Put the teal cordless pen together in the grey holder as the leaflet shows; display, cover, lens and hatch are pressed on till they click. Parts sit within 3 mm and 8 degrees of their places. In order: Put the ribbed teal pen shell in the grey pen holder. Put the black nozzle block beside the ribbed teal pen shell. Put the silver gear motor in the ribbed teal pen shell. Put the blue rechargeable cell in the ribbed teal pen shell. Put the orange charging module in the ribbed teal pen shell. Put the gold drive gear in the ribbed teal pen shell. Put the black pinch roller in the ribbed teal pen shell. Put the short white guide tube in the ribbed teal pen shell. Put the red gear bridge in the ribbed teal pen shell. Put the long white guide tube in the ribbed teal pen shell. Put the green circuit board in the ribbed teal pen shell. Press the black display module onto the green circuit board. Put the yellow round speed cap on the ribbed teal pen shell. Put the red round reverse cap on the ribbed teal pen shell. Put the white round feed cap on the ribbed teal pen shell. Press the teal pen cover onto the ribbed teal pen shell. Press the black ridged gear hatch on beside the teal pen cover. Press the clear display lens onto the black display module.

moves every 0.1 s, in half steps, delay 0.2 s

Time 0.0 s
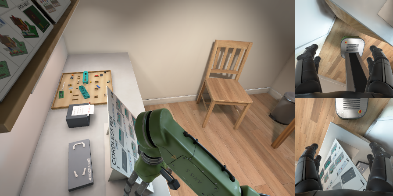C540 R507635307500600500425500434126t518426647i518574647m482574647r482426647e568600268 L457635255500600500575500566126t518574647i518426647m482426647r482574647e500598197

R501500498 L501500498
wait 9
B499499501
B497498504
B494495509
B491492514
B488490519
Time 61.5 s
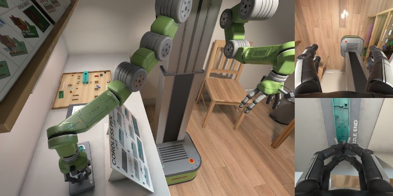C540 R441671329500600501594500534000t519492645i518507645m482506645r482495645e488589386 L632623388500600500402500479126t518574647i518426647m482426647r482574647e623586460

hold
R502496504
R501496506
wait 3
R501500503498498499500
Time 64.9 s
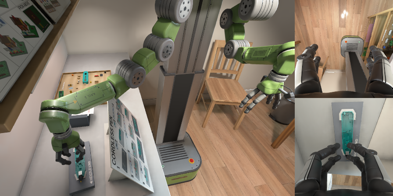C540 R431661342500600499594500534016t519484647i518516647m482516646r482484647e487592396 L632623388500600500402500479126t518574647i518426647m482426647r482574647e623586460

R440484599502502501500
R441484598
R441486598
R439482596
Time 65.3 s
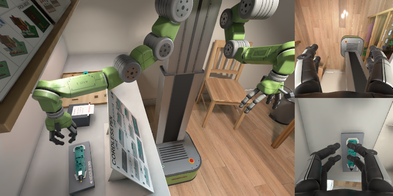C540 R416658365500600499594500534016t519484647i518516647m482516646r482484647e483591405 L632623388500600500402500479126t518574647i518426647m482426647r482574647e624587460

R440482599
R439484596
R442486591502502501500
R446486587
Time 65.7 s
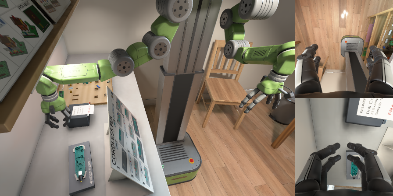C540 R403655386500600499594500533016t519484647i518516647m482516646r482484647e476588413 L632623388500600500402500479126t518574647i518426647m482426647r482574647e624587460

R454486578
R461488568
R467488555
R473490542
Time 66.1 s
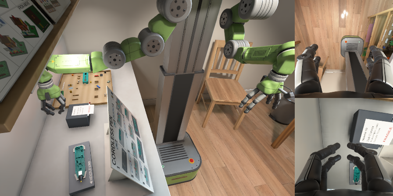C540 R392652403500600499595500533016t519484647i518516647m482516646r482484647e468583420 L632623388500600500402500479126t518574647i518426647m482426647r482574647e624587460

R486494524
hold
hold
hold
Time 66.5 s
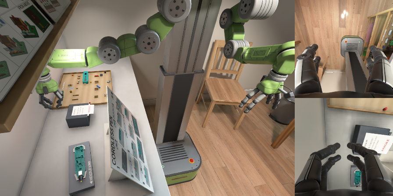C540 R387651411500600499594500533016t519484647i518516647m482516646r482484647e463579423 L632623388500600500402500479126t518574647i518426647m482426647r482574647e624587460

hold
hold
R503500499
hold
hold
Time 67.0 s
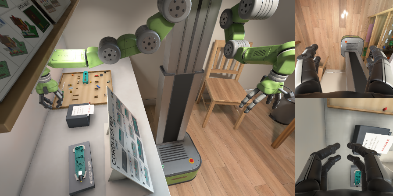C540 R387651411500600500595500533016t519484647i518516647m482516646r482484647e463580423 L632623388500600500402500479126t518574647i518426647m482426647r482574647e624587460

hold
B498500500
B491500500
B482500500
B472500500
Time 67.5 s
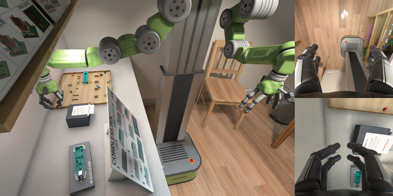C540 R387651410500600500595500533016t519484647i518516647m482516646r482484647e463580423 L632623388500600500402500479126t518574647i518426647m482426647r482574647e623587461

B463500500
B455500501
B449500501
B444500501
